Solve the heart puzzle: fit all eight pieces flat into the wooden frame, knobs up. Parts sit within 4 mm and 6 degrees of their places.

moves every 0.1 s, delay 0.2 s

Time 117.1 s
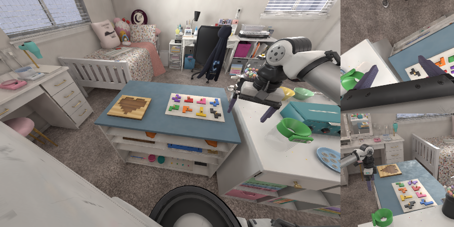C545 R572584326499600500410499544110e589546239

hold
B504502503
B514509511
B527518521
B538525530
B544530535
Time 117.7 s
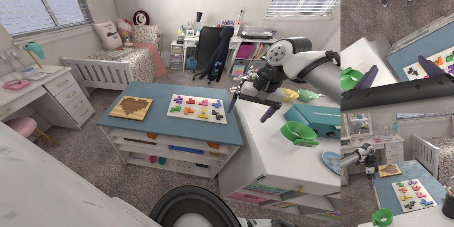C545 R572583326499600501410499544110e589546237

B545531537
B542529535
B535524529
B525516520
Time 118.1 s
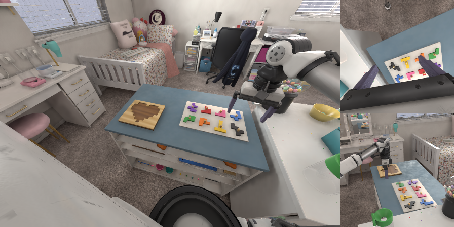C545 R572584326499600500410499544110e589546238

B511507509
hold
hold
hold
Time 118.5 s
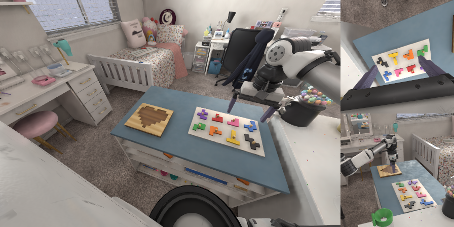C545 R572584326499600500410500544110e589545239

hold
hold
hold
R501505506500503500460
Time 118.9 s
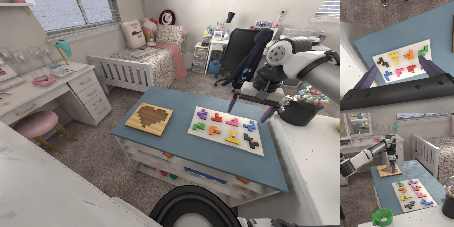C545 R572584326499600500410499544110e589546239

R501511513500506500460
R502518520500509500460
R503523527500512500460
R504528534500515500460e500505529
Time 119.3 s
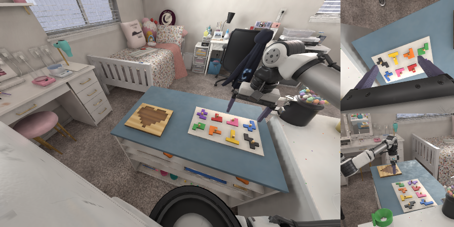C545 R573588331499600500414499551092e589547243

R504532537500516500460
R504533538500517499462
R504533539501518499500
R504533539501518500500e496513535
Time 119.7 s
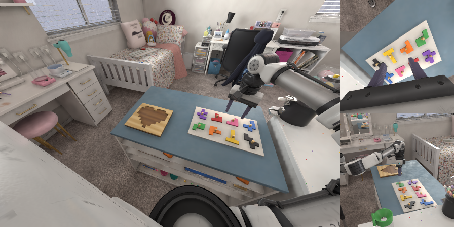C545 R575601346499600499428500570046e589551257

R504533539501517500500e494513535
R504532539501517499500
R504532538501517499500
R504531536501516500500
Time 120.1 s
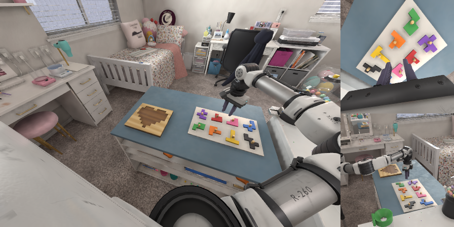C545 R577616363499600500449500586032e587557273

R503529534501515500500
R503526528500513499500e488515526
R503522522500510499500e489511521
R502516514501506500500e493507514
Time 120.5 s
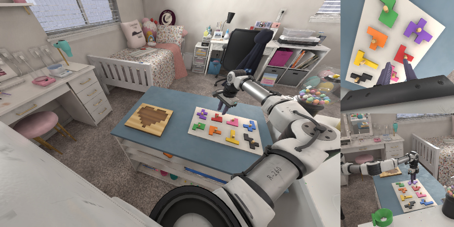C545 R578628377499600499470500595032e582565287

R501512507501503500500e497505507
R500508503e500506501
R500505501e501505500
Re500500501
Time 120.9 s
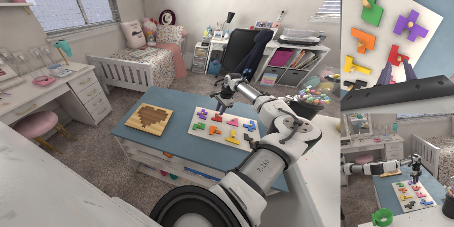C545 R579634382499600500476500597032e580568291

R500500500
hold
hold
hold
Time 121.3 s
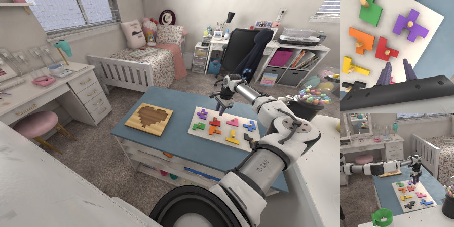C545 R579634382499600500476500597032e580568291

hold
R497502495
R494505490
R492506487
R491507486
R492506488
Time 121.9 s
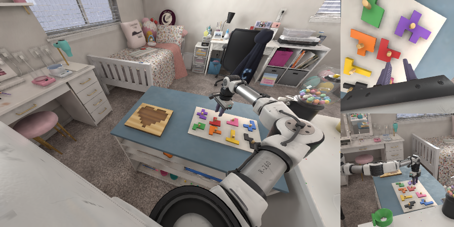C545 R577636379500600500476500597032e582568288

R495504492
R497502495
R498501497
hold
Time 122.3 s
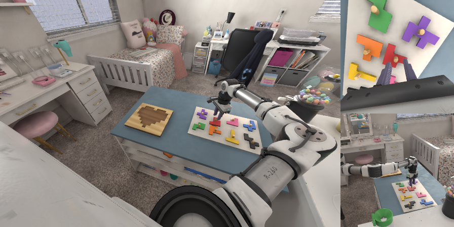C545 R574638374500600500476500597032e584568284

hold
R500508499
R500514499
R500515499
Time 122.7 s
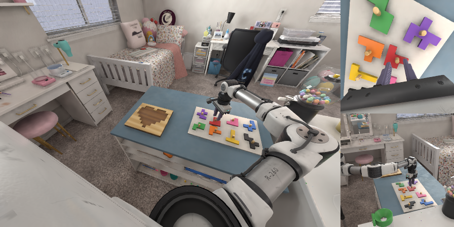C545 R574638374499600500476500597032e584569284

R499512500e500504501
R499507500e499499502
R500502500e500500500
hold
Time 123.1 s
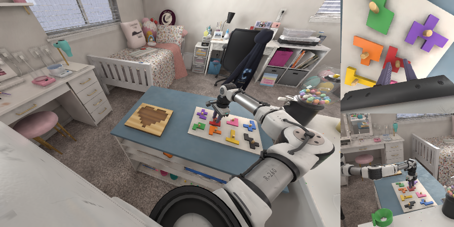C545 R574644373499600500476500597032e585571284

hold
hold
hold
R500500500500500500468
hold
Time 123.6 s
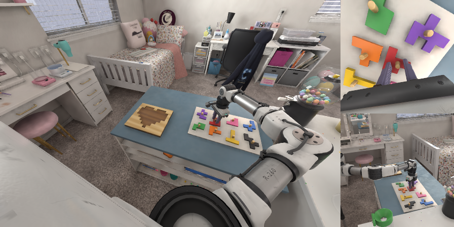C545 R574645373499600500476500597032e585572284

hold
hold
hold
hold
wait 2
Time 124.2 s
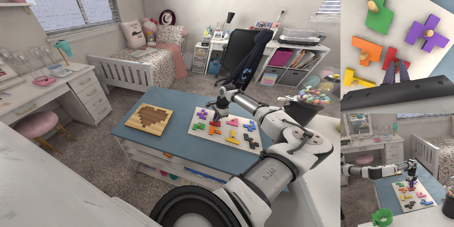C545 R574645373499600500476500597011e585572284

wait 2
R500491500
R499481501
R495470501500498500500
R488465503500496500500e496481501
R473470506500490500500e492482509
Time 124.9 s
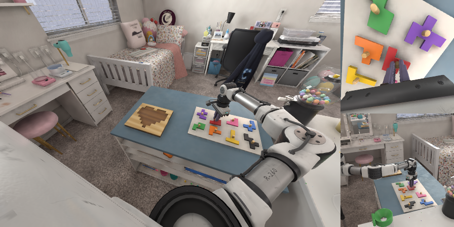C545 R574641374499600500476500597011e585570284

R457480510500485500500e488488517
R450491512499482500500e486494520
R448497512500481500500e485499523
R448499512500481500500e484501523
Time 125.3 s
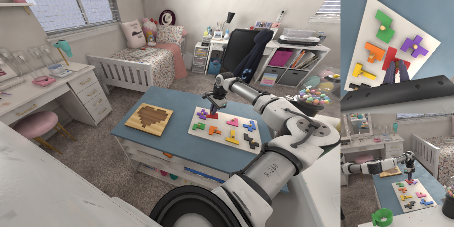C545 R559628377500600500459500591011e580562290

R447500512500481501500e482502524
R448500512500481501500e480502525
R448500512500482500500e477502526
R448500512501482500500e476502525
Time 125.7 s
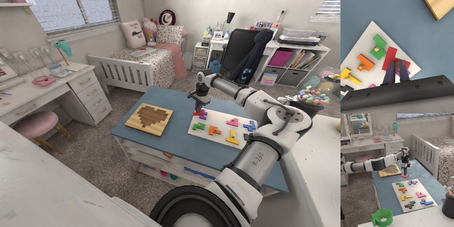C545 R537627382499600500435500576011e572563301

R448500512501481500500e474503525
R448499512500481500500e471503525
R447500511500481500500e469505525
R448500511500481500500e467505524
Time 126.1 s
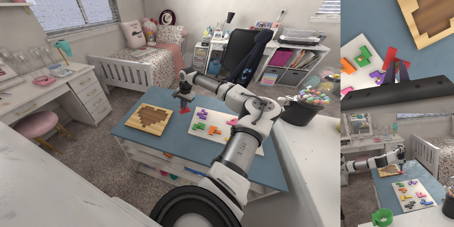C545 R514627388499600500416499554011e561564312

R448499512500481500500e464502522
R448499512501482500500e462502521
R448500512501482500500e460504520
R448499512500481500500e457505518
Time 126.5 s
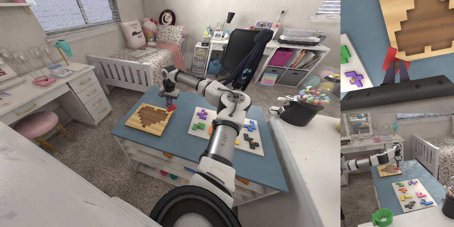C545 R491627393500600500404500528011e545565322

R448499512500481500500e454504516
R449501511501482500500e455506513
R452502511501483500500e456506509
R459505509500485500500e459506506
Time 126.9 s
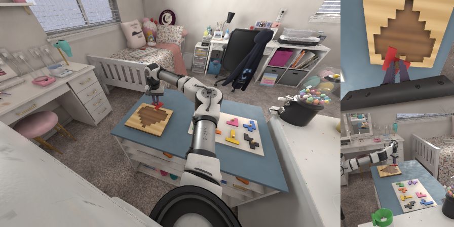C545 R469627398500600500400500500011e525568330

R468508507500488500500
R480512505501493500500
R490513503501497500500
R497509501
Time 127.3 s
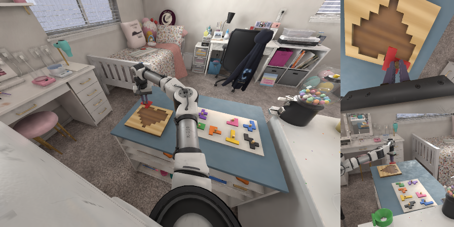C545 R452630402500600500402499480011e510571332

R499505500
hold
hold
hold
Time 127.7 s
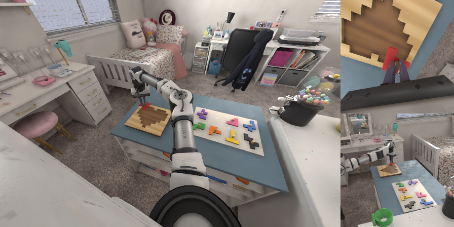C545 R451633402500600500402500478011e509573333

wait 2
R502507501
R503513502
R503519502500501500500
R501519501
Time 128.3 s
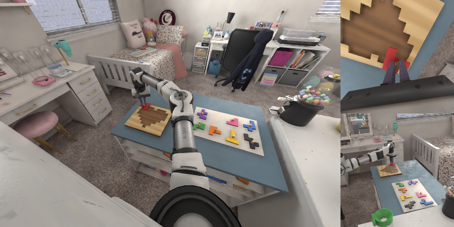C545 R452636403500600500402500478011e510574333

R500515500
R499509500
R499506500
R500505501
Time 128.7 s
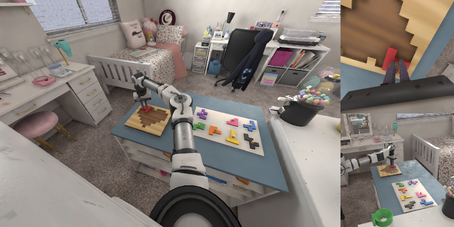C545 R452643403500600500402500479011e510578333

R500504501
R500503501
hold
hold
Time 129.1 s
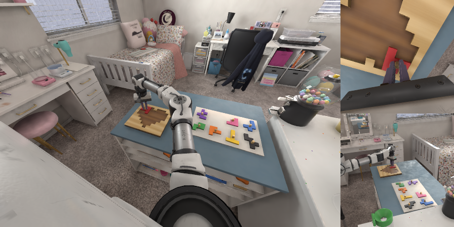C545 R452644403499600500402499479011e509579333

R500502500500500500521
hold
hold
hold
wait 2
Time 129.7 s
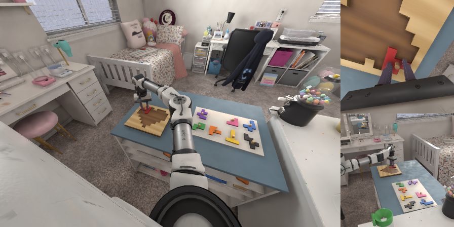C545 R452645403499600500402499479032e509579333

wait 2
R500491500
R501482500e502487499
R510474497e512482499
R521471494e525482497
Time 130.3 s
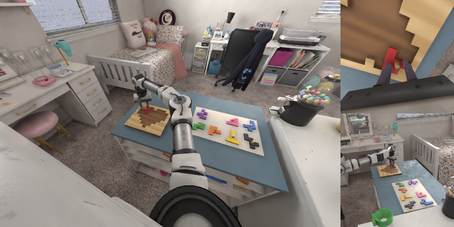C545 R452642403499600500402499479032e509577333

R536479492e538485495
R547490489
R553497488
R554499488e550497485
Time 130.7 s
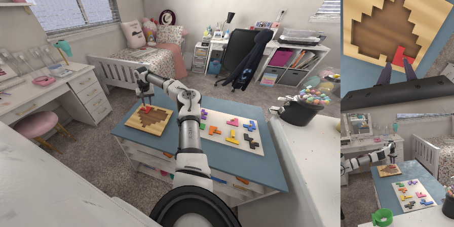C545 R463632400500600501402500479032e525570330

R554501487e546495483
R553501487e543496481
R553501487e541499479
R553500487e538498478
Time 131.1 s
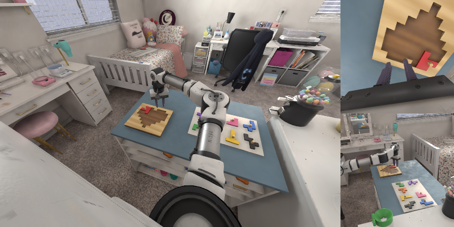C545 R487632395499600501402500479032e546569322

R553500487e536498476
R554500487e534498475
R554501487499500500500e531500475
R553501488e528501475
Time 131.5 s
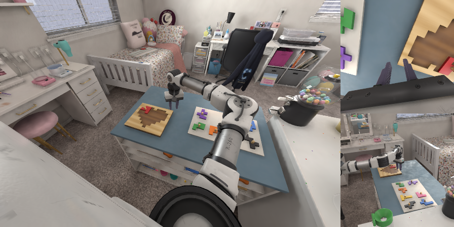C545 R507632389499600501402499479032e559568314

R553500488e526500474
R553500487e524499474
R553500487e522500474
R553500487e520501475
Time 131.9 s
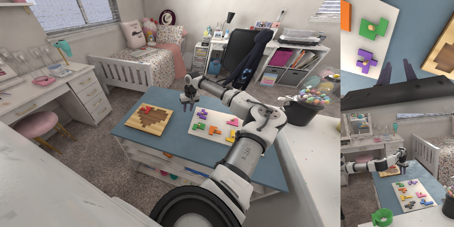C545 R533632383499600500402499479032e574568300

R554501487e518500475
R554501487
R553500487
R553500487
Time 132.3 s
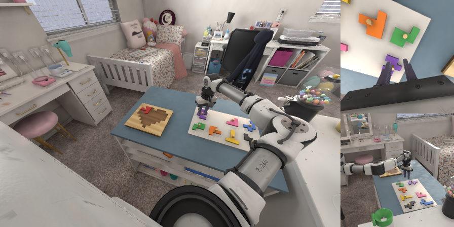C545 R556632377499600500402499479032e582569288

R553501487e510501482
R553501487e508498485
R553500488e507501486
R553500487e506503489
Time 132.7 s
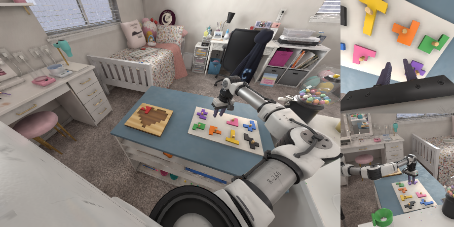C545 R579632371499600500402499479032e587570280

R553501487e504502492
R553500487
R551500488
R549502488
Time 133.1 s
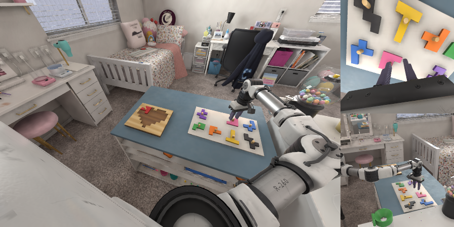C545 R603632366499600500402499479032e588571276

R541506490499500499500
R532511492e498505506
R520514496
R510513498
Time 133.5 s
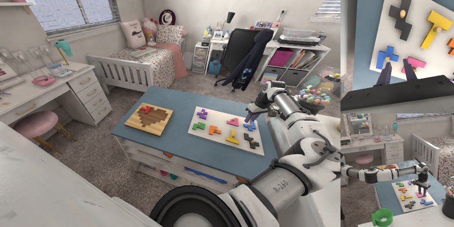C545 R622634361499600500402499479032e588574277

R503511499
R500506500
hold
R500500500
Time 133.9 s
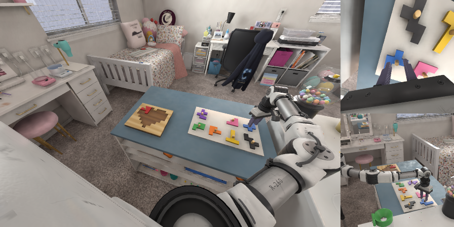C545 R626639360499600500402499479032e588576278

hold
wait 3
R500504504
R501507507
R500509505
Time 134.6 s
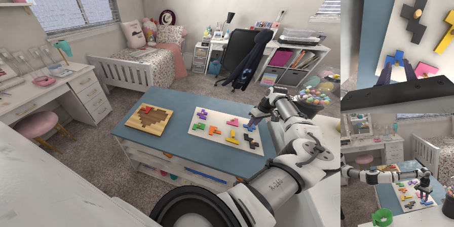C545 R626640360500600500402500479032e588577279

R500509502
R500506500
hold
hold
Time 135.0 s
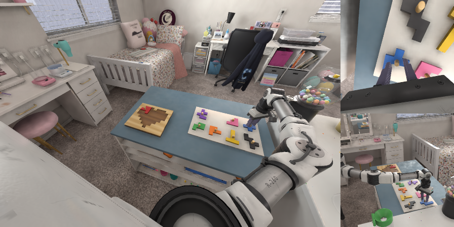C545 R626644362499600500402499479032e587579281

hold
hold
hold
R501499499
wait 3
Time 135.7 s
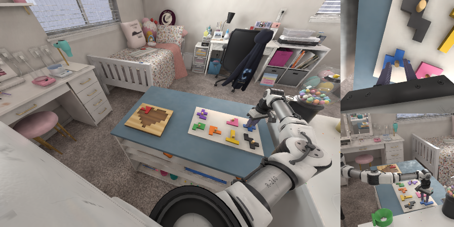C545 R626644362500600500402500479032e587579280

R500500500500500500468
hold
hold
hold
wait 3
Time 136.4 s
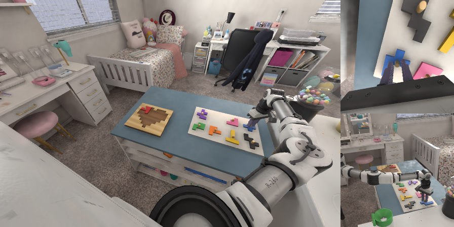C545 R626643362500600500402500479012e587579280

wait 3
R500492500
R499482500
R493470501500498500500e501484498
R484466503500495500500e501479496
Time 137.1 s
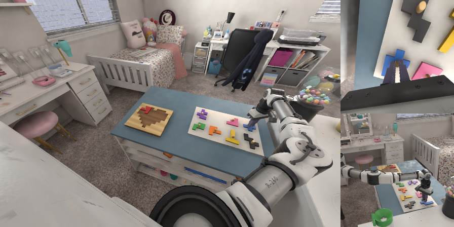C545 R626642362500600500402500479011e587578280

R469472507500490500500e501481493
R455484509500486501500e502489493
R447493510500484501500e502495495
R446498511500484501500e500497499
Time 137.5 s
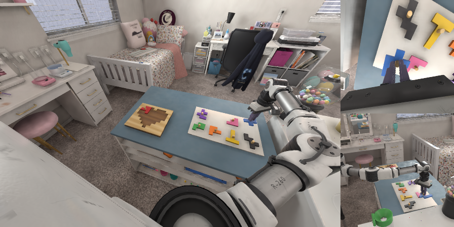C545 R616629364500600500405500469011e588570277

R445501511500483501500e498497504
R445500511500483501500e496496508
R445500511500483500500
R445499511500484500500
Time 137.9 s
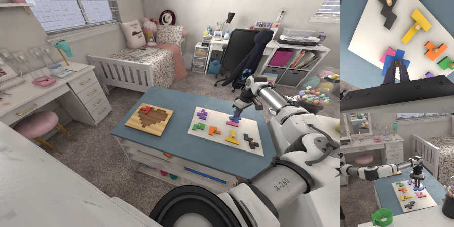C545 R593628368499600500416500446011e587568278

R445500511500484500500e492498516
R446500511500483501500e491499517
R446500511500483501500e489499520
R446500511500484500500e487501522
